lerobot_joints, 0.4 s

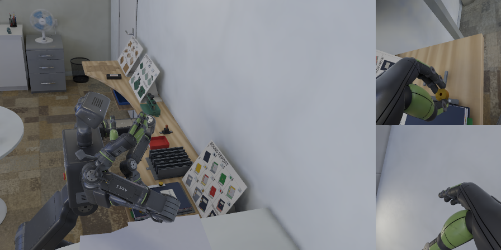R joints 101 45 28 136 70 -103 131, 140 -297 1512, 32 76 56, 75 -56 34, 96, tips 15 -12 123, 21 106 124, 4 106 125, -13 107 122, -28 104 102. L joints 91 5 -106 129 -137 68 -99, 260 -111 888, 1 1 -100, -56 83 0, 17, tips 15 -31 124, 23 -63 125, 6 -62 125, -10 -42 56, -22 -42 51. Torso joints 392. Base. Camera -91 -1352 2117, 35 80 -50, 93 -34 10
{"right_j1.pos": 101.4, "right_j2.pos": 44.6, "right_j3.pos": 27.6, "right_j4.pos": 136.4, "right_j5.pos": 70.0, "right_j6.pos": -103.1, "right_j7.pos": 130.5, "right_grip.pos": 100, "right_thumb_x.pos": 15.0, "right_thumb_y.pos": -12.0, "right_thumb_z.pos": 123.1, "right_index_x.pos": 21.1, "right_index_y.pos": 105.6, "right_index_z.pos": 124.2, "right_middle_x.pos": 4.0, "right_middle_y.pos": 106.3, "right_middle_z.pos": 125.3, "right_ring_x.pos": -12.5, "right_ring_y.pos": 106.7, "right_ring_z.pos": 121.6, "right_little_x.pos": -28.1, "right_little_y.pos": 104.4, "right_little_z.pos": 102.2, "left_j1.pos": 91.5, "left_j2.pos": 5.0, "left_j3.pos": -105.8, "left_j4.pos": 129.3, "left_j5.pos": -136.8, "left_j6.pos": 68.0, "left_j7.pos": -99.0, "left_grip.pos": 17, "left_thumb_x.pos": 15.1, "left_thumb_y.pos": -30.7, "left_thumb_z.pos": 124.0, "left_index_x.pos": 23.5, "left_index_y.pos": -63.0, "left_index_z.pos": 125.3, "left_middle_x.pos": 5.9, "left_middle_y.pos": -62.0, "left_middle_z.pos": 125.3, "left_ring_x.pos": -10.2, "left_ring_y.pos": -41.6, "left_ring_z.pos": 56.1, "left_little_x.pos": -21.9, "left_little_y.pos": -41.7, "left_little_z.pos": 50.9, "t1.pos": 391.8, "forward.pos": 0.0, "left.pos": 0.0, "turn_left.pos": 0.0}

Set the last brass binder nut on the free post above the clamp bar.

{"right_j1.pos": 101.4, "right_j2.pos": 44.6, "right_j3.pos": 27.7, "right_j4.pos": 136.3, "right_j5.pos": 70.0, "right_j6.pos": -103.1, "right_j7.pos": 130.4, "right_grip.pos": 100, "right_thumb_x.pos": 14.9, "right_thumb_y.pos": -12.0, "right_thumb_z.pos": 123.1, "right_index_x.pos": 21.1, "right_index_y.pos": 105.6, "right_index_z.pos": 124.2, "right_middle_x.pos": 3.9, "right_middle_y.pos": 106.3, "right_middle_z.pos": 125.3, "right_ring_x.pos": -12.6, "right_ring_y.pos": 106.7, "right_ring_z.pos": 121.6, "right_little_x.pos": -28.1, "right_little_y.pos": 104.3, "right_little_z.pos": 102.2, "left_j1.pos": 88.2, "left_j2.pos": 3.2, "left_j3.pos": -104.1, "left_j4.pos": 132.9, "left_j5.pos": -136.7, "left_j6.pos": 91.6, "left_j7.pos": -73.6, "left_grip.pos": 2, "left_thumb_x.pos": 16.1, "left_thumb_y.pos": -44.5, "left_thumb_z.pos": 120.4, "left_index_x.pos": 22.4, "left_index_y.pos": -54.9, "left_index_z.pos": 123.2, "left_middle_x.pos": 5.8, "left_middle_y.pos": -56.0, "left_middle_z.pos": 123.3, "left_ring_x.pos": -10.7, "left_ring_y.pos": -43.4, "left_ring_z.pos": 55.5, "left_little_x.pos": -21.4, "left_little_y.pos": -41.3, "left_little_z.pos": 51.3, "t1.pos": 391.7, "forward.pos": -0.2, "left.pos": 0.0, "turn_left.pos": 0.0}
